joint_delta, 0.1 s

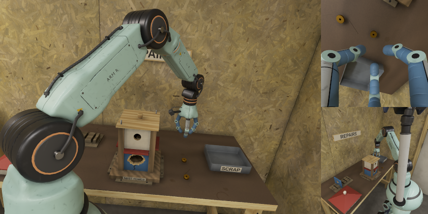R joints 38 41 81 6 51 -36, 452 -360 175, 1 -1 -100, 100 -8 1, 35, tips 0 -26 146, 22 13 146, -22 13 146. Torso joints 280. Base. Camera -339 -224 610, 93 -1 -37, 3 -100 9

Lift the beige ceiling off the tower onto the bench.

R489431525497548571501t500500500i500500500m500500500
